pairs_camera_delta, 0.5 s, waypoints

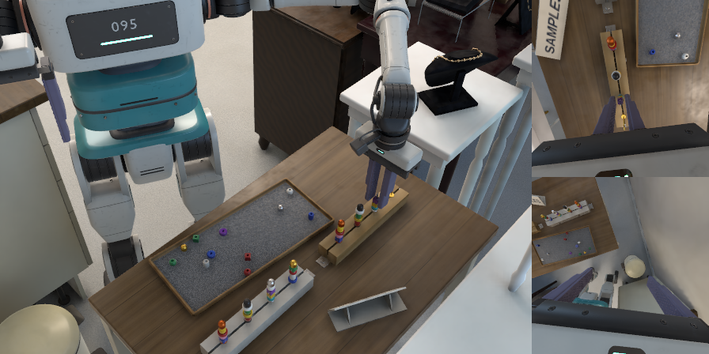R -378 -55 866, 0 70 72, -95 22 -21, 128. L 235 44 1207, 0 70 72, -71 -51 49, 22. Camera 966, 0 -70 -72

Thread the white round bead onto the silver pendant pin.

R: position x=+0 y=+0 z=+0 | L: position x=+0 y=-11 z=-11 grip=-3
